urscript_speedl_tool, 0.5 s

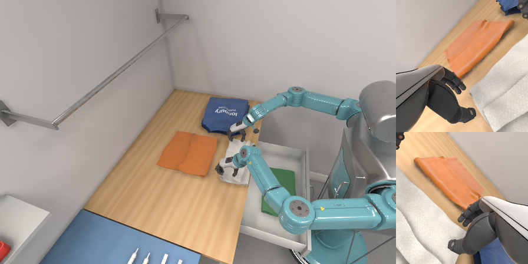R 172 873 826, 7 100 -1, -96 7 26, 43, tips 15 18 125, 21 76 125, 4 76 126. L 98 873 598, 7 100 -3, 92 -7 -37, 44, tips 15 -17 124, 21 -76 125, 5 -77 125. Base. Camera 1730, -4 69 72, 100 6 0

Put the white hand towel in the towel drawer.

speedl(in_tool([-0.028, 0.056, 0.005, 0.06, 0.00, 0.00]), a=5) # right
rq_move(140) # right
set_thumb([0.000, 0.000, 0.000]) # right
set_index([0.000, 0.000, 0.000]) # right
set_middle([0.000, 0.000, 0.000]) # right
speedl(in_tool([0.023, -0.055, 0.004, -0.06, 0.00, 0.00]), a=5) # left
rq_move(138) # left
set_thumb([0.000, 0.000, 0.000]) # left
set_index([0.000, 0.000, 0.000]) # left
set_middle([0.000, 0.000, 0.000]) # left
set_base([0.000, 0.000, 0.000])
